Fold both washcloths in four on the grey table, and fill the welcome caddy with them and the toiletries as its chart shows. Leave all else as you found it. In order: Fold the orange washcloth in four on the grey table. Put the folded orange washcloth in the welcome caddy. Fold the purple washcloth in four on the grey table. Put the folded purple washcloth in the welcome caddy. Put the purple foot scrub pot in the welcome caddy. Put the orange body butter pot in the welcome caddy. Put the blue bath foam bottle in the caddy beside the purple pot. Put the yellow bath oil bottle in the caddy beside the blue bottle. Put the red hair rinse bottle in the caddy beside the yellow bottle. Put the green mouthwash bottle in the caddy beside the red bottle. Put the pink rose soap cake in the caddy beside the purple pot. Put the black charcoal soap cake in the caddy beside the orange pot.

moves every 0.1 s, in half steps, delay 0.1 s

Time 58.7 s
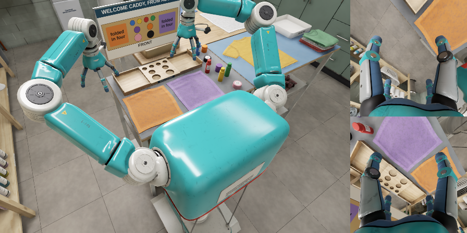C551 R517629453501600500415500448126t500427623i572500623m500572623r428500623e587589446 L426637410499600500586501552126t500573623i573500623m500427623r427500623e415598340

R500496487500496500500t500509500i491500500m500491500r509500500 L508496493500504500500t500491500i491500500m500509500r509500500
R499496475500490500500t500512500i488500500m500488500r512500500 L517496488500510500500t500488500i488500500m500512500r512500500
R495498462500484500500t500511499i489500499m500489499r511500499 L528496483500516500500t500489500i489500500m500511500r511500500
R494498454500480500500t500508499i490500499m500490499r510500499 L535496479500518500500t500492500i489500500m500511500r511500500
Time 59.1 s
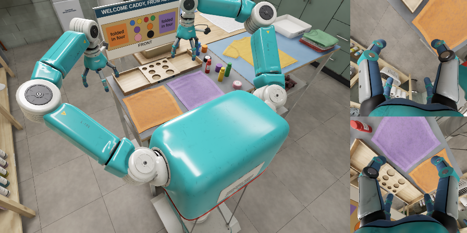C551 R516629451501600500417500445115t500436624i564500624m500564624r436500624e587589446 L428637409499600499587501549115t500564624i564500624m500436624r436500624e415598339

R494496445500478500500t500506500i489500500m500489500r511500500 L540496475500522500500t500494500i489500500m500511500r511500500
R493496442500476500500t500505500i488500500m500488500r512500500 L542496473502524499500t500495500i489500500m500511500r511500500
R493498442500476500500t500505500i488500500m500488500r512500500 L544498472502524499500t500495500i489500500m500511500r511500500
R493498444501476502500t500506500i488500500m500488500r512500500e491490490 L544498474500524500500t500494500i489500500m500511500r511500500
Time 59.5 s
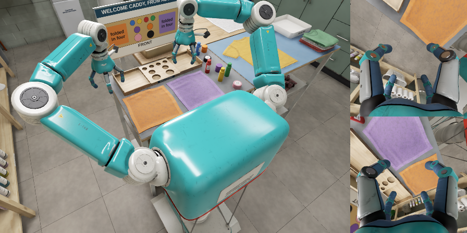C551 R514629439501600500428501430090t500446623i549500623m500549623r451500623e585588445 L437637403499600500595501532091t500554624i550500624m500450624r450500624e414597337

R493496444501474502500t500508500i488500500m500488500r512500500e488488489 L544496474499524498500t500492500i489500500m500511500r511500500
R493498442500474500500t500509500i488500500m500488500r512500500e484490490 L544496474499524498500t500491500i488500500m500512500r512500500
R493500442500476500500t500509500i488500500m500488500r512500500 L542496473500524500500t500491500i488500500m500512500r512500500
R493504444500476500500t500511500i488500500m500488500r512500500 L542498475500524500500t500491500i487500500m500513500r513500500
